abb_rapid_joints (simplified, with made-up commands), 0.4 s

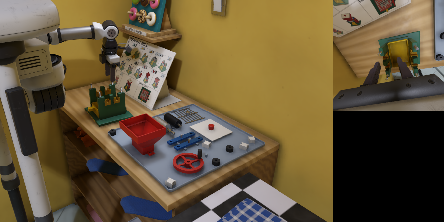R joints -86 102 84 109 88 94 -12, 651 281 182, 4 19 -98, -18 -96 -19, 47. Torso joints 627. Base. Camera -77 -887 693, 61 65 -46, 73 -68 1
MoveAbsJ [-86.1,101.5,84.3,108.5,88.1,93.9,-11.8], v10, fine, tool0;
g_MoveTo 47.4;
Set_torso [627.3];
Set_base [0.0,0.0,0.0];

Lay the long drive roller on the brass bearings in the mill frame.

MoveAbsJ [-76.8,101.4,84.5,111.8,84.0,93.9,-25.8], v300, fine, tool0;
g_MoveTo 98.0;
Set_base [0.1,0.0,0.0];
